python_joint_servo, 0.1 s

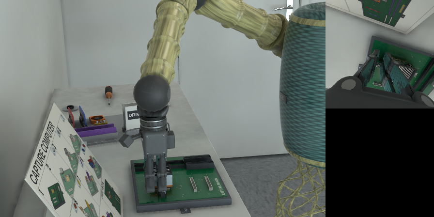R joints 121 -18 57 73 -45 -64 72, 661 384 59, 0 0 -100, -1 -100 0, 15. Torso joints 521. Camera 767 1522 626, -11 -94 -31, -99 12 -3
arm.servo_j([2.104, -0.321, 0.995, 1.279, -0.787, -1.114, 1.264])
arm.gripper.move(0.015)
torso.move(0.521)

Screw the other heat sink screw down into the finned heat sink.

arm.servo_j([2.082, -0.315, 1.022, 1.268, -0.823, -1.136, 1.067])
arm.gripper.move(0.022)
